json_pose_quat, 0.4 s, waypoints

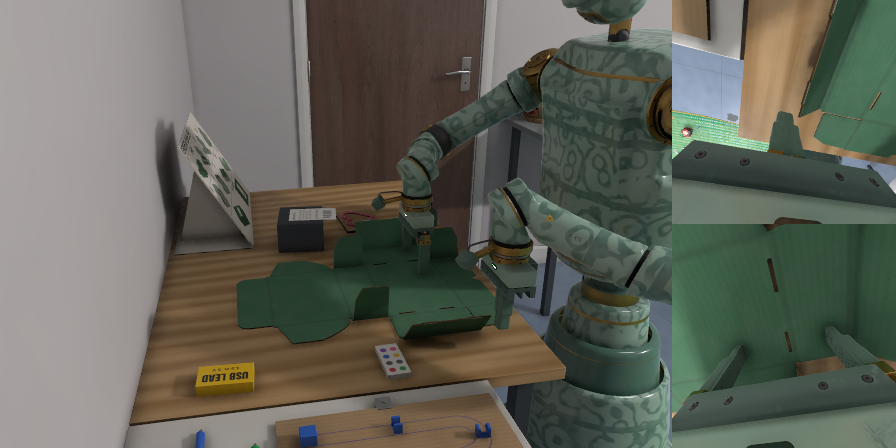R 444 -100 15, 0 0 -100, -2 -100 0, 110. L 408 259 56, 1 0 -100, -3 -100 0, 0. Base. Camera 844 1051 595, -17 -91 -38, -98 20 -3
{"right": {"position": [0.444, -0.100, 0.015], "rotation": [0.000, 1.000, -0.008, 0.002], "gripper": 0.110}, "left": {"position": [0.408, 0.259, 0.056], "rotation": [0.000, 1.000, -0.015, 0.007], "gripper": 0.000}, "base": [0.000, 0.000, 0.000]}

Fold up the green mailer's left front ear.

{"right": {"position": [0.443, -0.100, 0.008], "rotation": [-0.002, 1.000, -0.002, 0.003]}, "left": {"position": [0.385, 0.207, 0.045], "rotation": [0.001, 1.000, -0.014, 0.002]}, "base": [0.000, 0.000, 0.001]}
